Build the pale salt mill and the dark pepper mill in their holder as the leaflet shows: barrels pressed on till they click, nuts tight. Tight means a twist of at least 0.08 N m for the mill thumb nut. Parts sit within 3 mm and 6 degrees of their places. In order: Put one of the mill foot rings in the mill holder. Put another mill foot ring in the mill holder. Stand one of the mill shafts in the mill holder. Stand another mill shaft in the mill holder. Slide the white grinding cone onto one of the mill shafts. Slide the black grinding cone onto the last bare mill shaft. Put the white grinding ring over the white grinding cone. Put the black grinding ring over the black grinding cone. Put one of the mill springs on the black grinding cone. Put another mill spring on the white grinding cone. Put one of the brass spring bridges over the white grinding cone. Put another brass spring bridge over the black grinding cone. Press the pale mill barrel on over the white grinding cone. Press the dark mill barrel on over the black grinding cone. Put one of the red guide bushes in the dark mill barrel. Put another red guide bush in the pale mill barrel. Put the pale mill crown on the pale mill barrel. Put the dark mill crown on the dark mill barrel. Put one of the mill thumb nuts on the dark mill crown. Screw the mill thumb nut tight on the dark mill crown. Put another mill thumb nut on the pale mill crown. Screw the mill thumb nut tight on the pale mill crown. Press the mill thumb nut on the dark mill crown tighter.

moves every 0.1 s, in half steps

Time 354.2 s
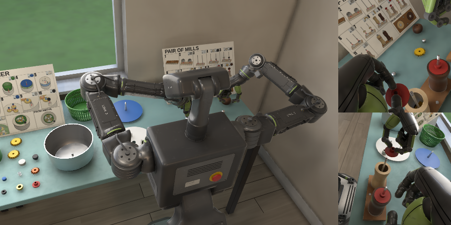C543 R584718505500596471400500498013t517527606i517567608m506544574r490540566l479540559e657691470 L542725491531595495486499401003t518467607i519442609m507456566r490458559l479459553e446673461

L507498497499500496500
L507498497499500496500
L507498497501500494500
L509500495
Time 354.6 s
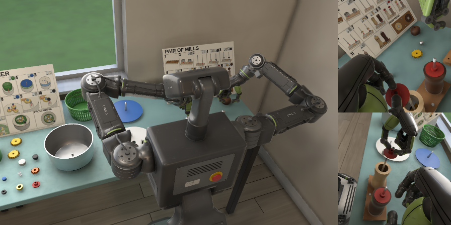C543 R584718505500596471400500498013t517527606i517567608m506544574r490540566l479540559e657691470 L544725491534594495486500401003t518467607i519442609m507456566r490458559l479459553e446675462

L509500495499500496500
L507500497499500496500e504498502
L507498497499500496500
L507498497499500496500
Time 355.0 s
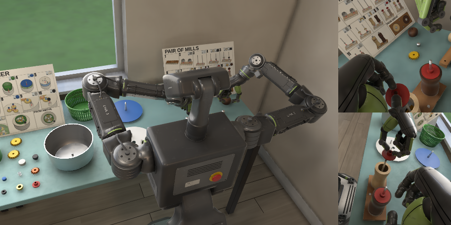C543 R584718505500596471400500498013t517527606i517567608m506544574r490540566l479540559e657691470 L546725490537593494486499401003t518467607i519442609m507456566r490458559l479459553e447675463

L507498497501500494500
L506500498
L503504497
L500508497
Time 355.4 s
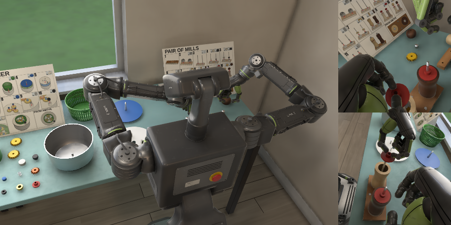C543 R584718505500596471400500498013t517527606i517567608m506544574r490540566l479540559e657691470 L547726490538592494486500401003t518467607i519442609m507456566r490458559l479459553e448676463

L499508496
L499508496
hold
L499500498
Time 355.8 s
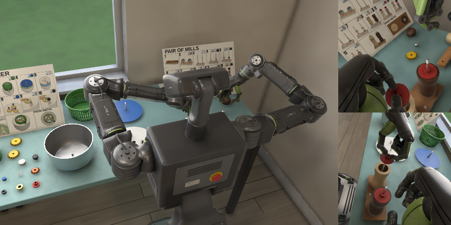C543 R584718505500596471400500498013t517527606i517567608m506544574r490540566l479540559e657691470 L547728490538592494486500401003t518467607i519442609m507456566r490458559l479459553e448677464

hold
hold
L499516496
L499534496
L499542496
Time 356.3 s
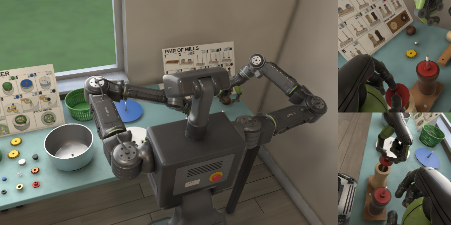C543 R584718505500596471400500498013t517527606i517567608m506544574r490540566l479540559e657691470 L547730490538592494486500401003t518467607i519442609m507456566r490458559l479459553e448680464

L499538496
L499522496
hold
hold
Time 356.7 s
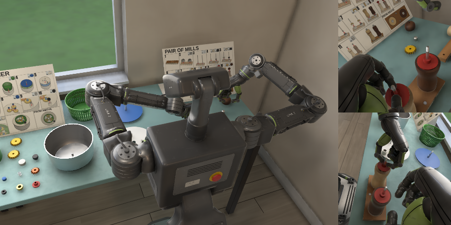C543 R584718505500596471400500498013t517527606i517567608m506544574r490540566l479540559e657691470 L547737490538592494486500401003t518467607i519442609m507456566r490458559l479459553e448684465

L499498498
hold
L499500498
L499502498
L499504498
L500504497
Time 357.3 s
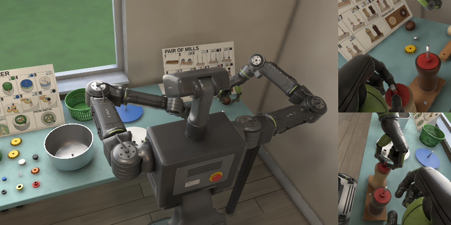C543 R584718505500596471400500498013t517527606i517567608m506544574r490540566l479540559e657691470 L547738490538592494486500401003t518467607i519442609m507456566r490458559l479459553e448685465

L499506496
L499508498
L499506498m500500501l500500501
L497504497
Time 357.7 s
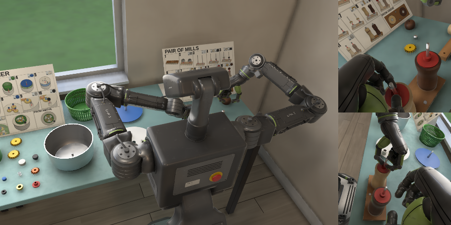C543 R584718505500596471400500498013t517527606i517567608m506544574r490540566l479540559e657691470 L548739490539592494486500401003t518467607i519442609m507456566r490458559l479459553e448686465

L497498497t500496498i501505497
Lm500500499r500499499l500500499
hold
hold
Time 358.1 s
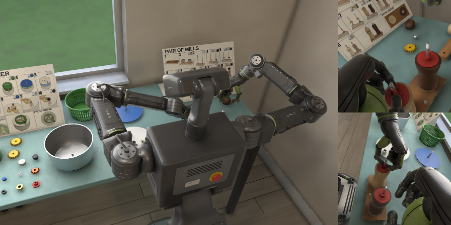C543 R584718505500596471400500498013t517527606i517567608m506544574r490540566l479540559e657691470 L547739490538592494486500401003t518467607i519442608m507456566r490458559l478459553e448686465

hold
hold
Lt500498499i500503498
Lt500499500i500501500
Lt500502500i500498500
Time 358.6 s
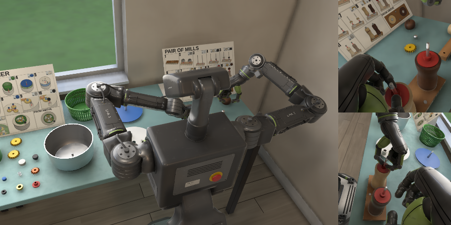C543 R584718505500596471400500498013t517527606i517567608m506544574r490540566l479540559e657691470 L547739490538592494486500401003t518467607i518442608m507456566r490458558l478459553e448686465

Lt500504500i500496500
Lt500507500i500492500m500500501r500501501l500500501
Lt500503500i499494500m500501505r500500502l500501504
Lm499500506r500500502
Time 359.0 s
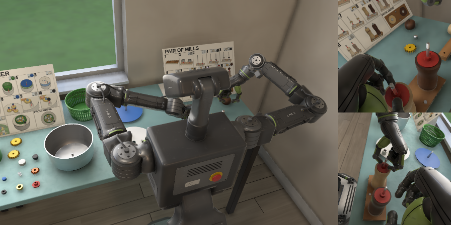C543 R584718505500596471400500498013t517527606i517567608m506544574r490540566l479540559e657691470 L547739490538592494486500401012t518473607i518435608m507456567r490458559l478460554e448686465

Lm499500506r500500502l500500503
Li500500499m500500504r500500502l501500502
Lm500500503
Lr500500502l501500502
Lr500500502
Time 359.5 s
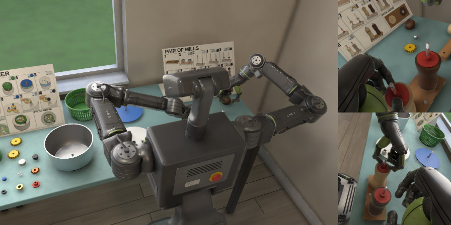C543 R584718505500596471400500498013t517527606i517567608m506544574r490540566l479540559e657691470 L547739490538592494486500401011t518472607i518434608m506456574r490458563l479460558e448686465

hold
Ri500500501 Lr500500502l500501501
Rt501495507i499506509 Lr500501501
Rt501483516i497520516
Rt500470517i498533514 Lr500501501
Rt500467510i499528507
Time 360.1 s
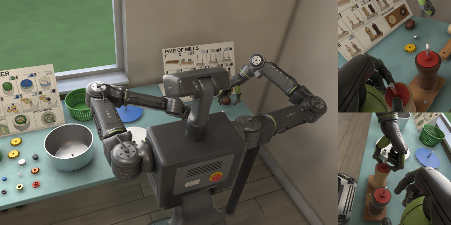C543 R584718505500596471400500498038t518512621i515587624m506544574r490540566l479540559e657691470 L547739490538592494486500401011t518472607i518434608m506456574r490459565l478461559e448686465

Rt498477502
Rt498489499i501507499 Lr500501501
Rt498496499
hold
hold
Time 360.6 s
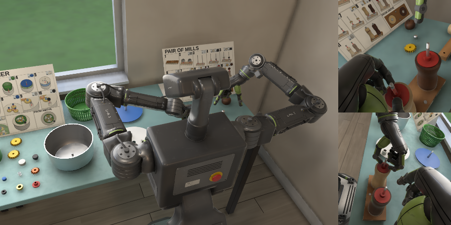C543 R584718505500596471400500498071t515488623i515605624m506544574r490540566l479540559e657691470 L547739490538592494486500401011t518472607i518434608m506456574r490460566l478461560e448686465

R511506504t500509501i500491501 L492492499
R526516513500502500500t500511501i500489501 L482484499
R544530523500506500500t500514501i500487501 L461470503499504498500
R562542535500508500500t500502501i500497501 L438456506499510498500t499501499i499499500
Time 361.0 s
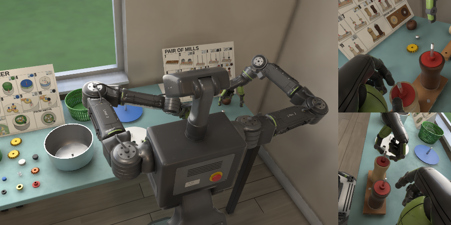C543 R589722508500596471400500500055t516499624i516594625m506544574r490540566l479540559e658691468 L543736490539592493485499401011t518472607i518434608m506456574r490460566l478461559e444684462

R576554544500508500500t500507501i500492501m500500499r500500499l500500499 L414446508500516500500
R586560549499508498500t500501500i500498500m500500501r499500500l500499500 L399444509500522500500t500501500
R590562551499510498500t500507500i500494500m500500499r500500499 L397442509500524500500
R590562551500510500500t500508500i500493500m500500497r500500497l500500498 L404444508500524500500
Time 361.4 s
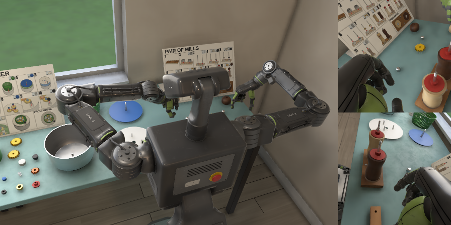C543 R607735520497595470400499507048t516504625i516589626m506544574r490540566l479539559e659691467 L523725492537592488471499404013t517473606i517433608m506456574r490460566l478461559e426678446

R590564551500508500500t500510500i500490500l501500497 L425456506500520500500e453490442
R586562549500508497500t500496499i500501499m500500501r500500501l500500501 L451472503500512500500
R575556542500508497500t499496499r500500502l500500502 L477486500500506500500
R559548532l500500502
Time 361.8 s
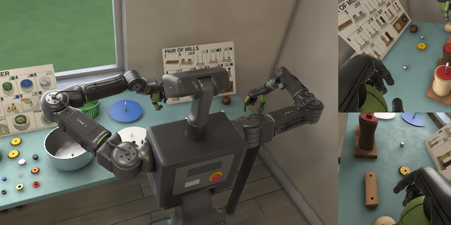C543 R625748531495595469401500514043t515506625i516585625m506544573r490540565l479539559e656694472 L512718493536592485461500408013t518473607i517433608m506456574r490460566l478461559e419677437

R536534519502502499500r500500501l500500501 L497498497
R516518510502502499500
R505506503
hold
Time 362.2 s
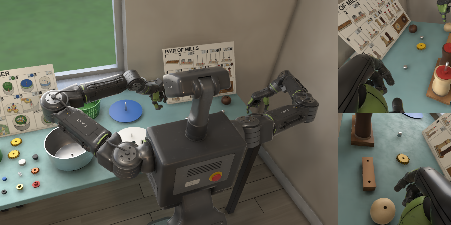C543 R631754534495595469401500516045t515505624i516588625m506544574r490540566l478539560e654696476 L512718493536592485461500408013t518473607i517433608m506456574r490460566l478461559e419677437

hold
R497496497500500500500
R496500498
R491514495
R485530491
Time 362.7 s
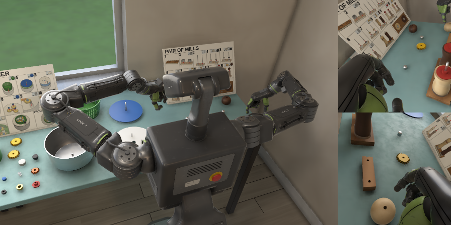C543 R630756534495595469401500516045t515505624i516588625m506544574r490540566l478539560e654696476 L512718493536592484461500408013t518473607i517433608m506456574r490460566l478461559e419677437

R487542490
R492546493i499498500
R496538495t501505500i500493500l500500499
R499526496t501503500i500498500l501500500
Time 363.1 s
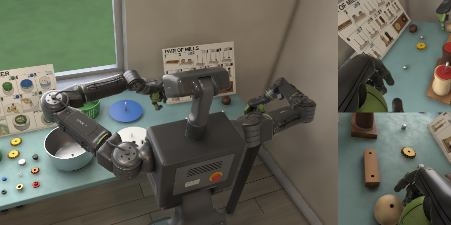C543 R628765533495595469401500516044t515506624i515585625m506544574r490540566l478539559e653698477 L512718493536592484461500408013t518473607i517433608m506456574r490460566l478461559e419677437

R500512497t500507500i500493500l501500499
Rt499500500i500502500l500500501
Rt500499500
Rt500504500i500495500
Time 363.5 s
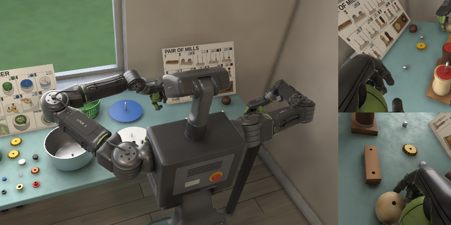C543 R629767533495595469401500516039t515510624i515583625m506544574r490540566l478539560e653699477 L512718493536592484461500408013t518473607i517433608m506456574r490460566l478461559e419677437

Rt501504500i500494500
Rt500504500
Rt500504500i500495500
Rt500503500i500496500l501500499
Rt501510499i501490499m500500498r500501498l501501498
Rt501516498i501485498m500500497r500500497l501500497
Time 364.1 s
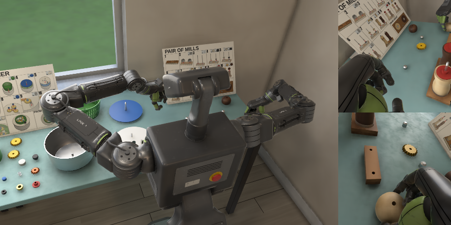C543 R628767533495595469401500516032t515513624i515577625m506544574r490540566l479539559e653699477 L512718493536592484461500408013t518473607i517433608m506456574r490460566l478461559e419677437

Rt501517497i502484497m500500497
Rt501519497i502482497m500500497r500500497l501500497
Rm500500497r500500497
Rm500500497l501500498
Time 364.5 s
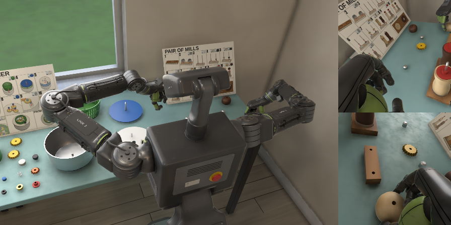C543 R629767533495595469401500516030t515515624i515577625m506544569r490540562l479539556e653699477 L512718493536592484461500408013t518473607i517433608m506456574r490460566l478461559e419677437

Rm500500497r500500497l500500498
hold
R499496498i502482496m500500497r500500497l500500498
R497490497
R495482497500498500500m500500497r499501498l500501498
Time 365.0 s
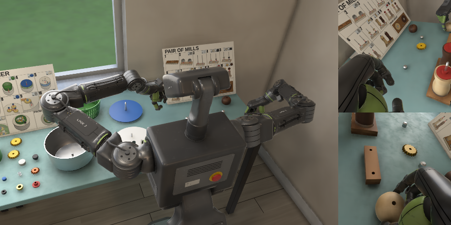C543 R628767533495595469401500516031t515515624i516576625m506544565r491540558l479539553e653699477 L512718493536592484461500408013t518473607i517433608m506456574r490460566l478461559e419677437

R489466493500496500500
R481450489500496500500
R469430484500492500500m500501499r500502499l500501499
R457416478500488500500
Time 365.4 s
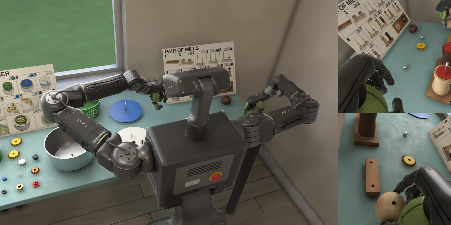C543 R624757531496595469401500512031t515515624i516576625m506544563r490541557l479541552e655696474 L512718493536592484461500408013t518473607i517433608m506456574r490460566l478461559e419677437

R447406473500486500500
R439402469500486500500
R435406468500484500500
R431412466498484501500
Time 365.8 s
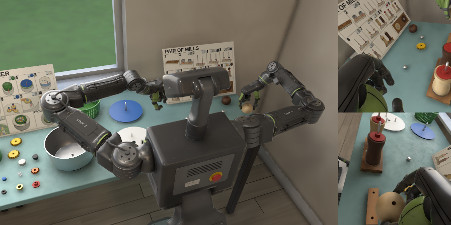C543 R612736525500595470400500500031t515515624i516576625m506545563r490542556l478541551e656693471 L512718493536592484461500408013t518473607i517433608m506456574r490460566l478461559e419677437

R423420462498484501500
R414430457498484501500
R405448453500484500500
R401464451500484500500e485494525 Le500500500
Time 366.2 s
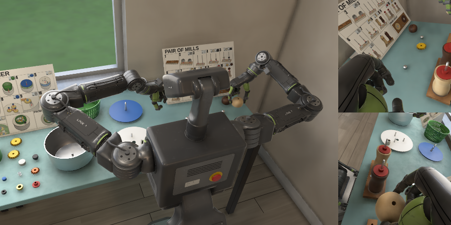C543 R595722515504595470401500488031t515515624i516576625m506545563r490542556l478541551e655692475 L512718493536592484461500408013t518473607i517433608m506456574r490460566l478461559e419677437

R397478449498486501500
R396486448498486501500
R395494446498484501500
R393498447500484503500
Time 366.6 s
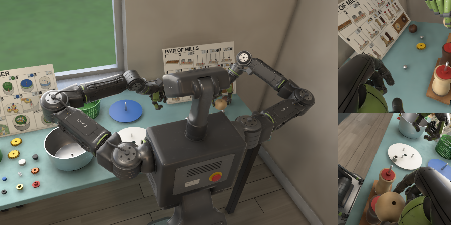C543 R572719504508595470403501476031t515515624i516576625m506545563r490542556l478541551e648692484 L512718493536592484461500408013t518473607i517433608m506456574r490460566l478461559e419677437

R394500449500486503500e453500556
R400500450501486502500e448498557
R416502457501488502500e449498549
R437506466498492501500
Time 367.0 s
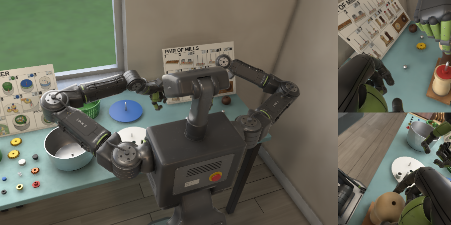C543 R552720494511595471406500466031t515515624i516576625m506545563r490542556l478541551e637692495 L511718493536592484461500408013t518473607i517433608m506456574r490460566l478461559e419677437

R461506480498496501500
R478506489501498502500
hold
R497500497t502518497i501482497r500501499l500501500
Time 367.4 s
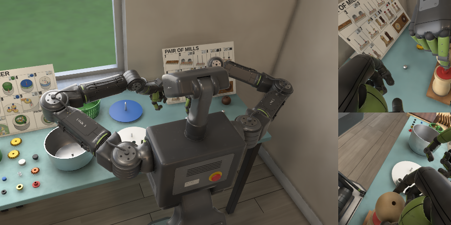C543 R546721491511595471407500464031t515515624i516576625m506545563r490542556l478541551e633692499 L511718493536592484461500408013t518473607i517433608m506456574r490460566l478461559e419677437

hold
R500498497
hold
hold
hold
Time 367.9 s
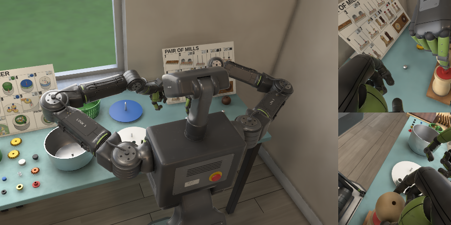C543 R546721491511595471407500464031t516515624i515576625m506545563r490543556l478542551e633693498 L511718493536592484461500408013t518473607i517433608m506456574r490460566l478461559e419677437

R500498497
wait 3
R499502498
R499506498
R499506498
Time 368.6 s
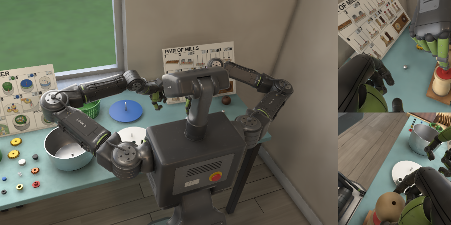C543 R546722491511595471407500464031t516515624i515576625m506545563r490543556l478542551e633693498 L511718493536592484461500408013t518473607i517433608m506456574r490460566l478461559e419677437

R500506497
R500508497
R499508498
R499508498
